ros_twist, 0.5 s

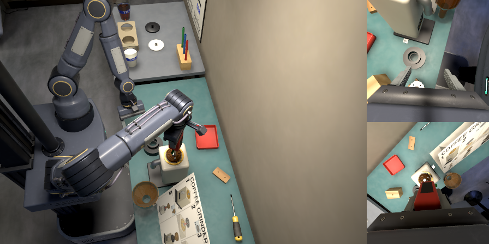R 452 -142 381, 0 1 -100, -57 -82 -1, 42. L 314 68 148, 9 -43 -90, -98 -19 0, 84. Base. Camera 338 -600 1281, 15 50 -85, 98 -20 5

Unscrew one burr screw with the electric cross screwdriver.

right_twist: {linear: {x: 0.000, y: -0.001, z: -0.027}, angular: {x: 0.00, y: 0.00, z: 0.00}}
right_gripper: {position: 0.032}
left_twist: {linear: {x: -0.001, y: 0.000, z: 0.000}, angular: {x: 0.00, y: 0.00, z: 0.00}}
left_gripper: {position: 0.084}
cmd_vel: {linear: {x: 0.000, y: 0.000}, angular: {z: 0.000}}
